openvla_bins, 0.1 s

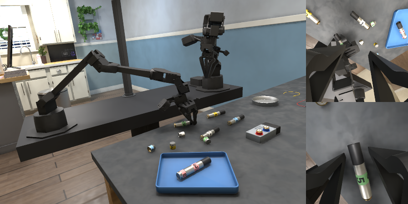R 166 83 898, 35 88 32, 23 25 -94, 40. L 201 -100 771, -12 98 17, -45 10 -89, 41. Camera 370, -10 -95 -29

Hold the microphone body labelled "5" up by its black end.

128 129 128 128 128 129 155 128 128 128 128 128 128 158
